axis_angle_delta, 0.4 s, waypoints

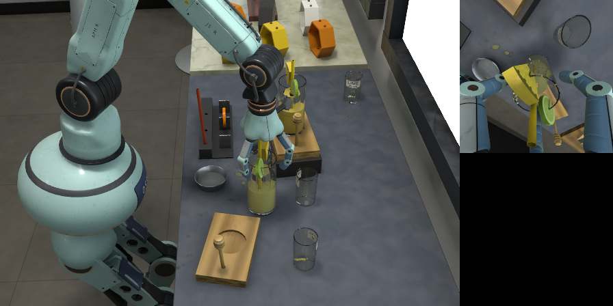R 377 -166 146, -1 1 -100, 28 -96 -1, 82, tips 0 -48 147, 43 24 147, -42 24 147. Base. Camera 306 -1176 997, 0 78 -63, 100 -3 -4

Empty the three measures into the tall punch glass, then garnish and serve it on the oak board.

position: 0.0 0.0 -0.2; rotation: -0.32 -0.86 0.39 0.1; gripper: 3.5; thumb: 0.0 2.4 -0.4; index: -2.8 -1.6 -0.7; middle: 2.8 -1.6 -0.7
base: 0.0 0.0 0.0
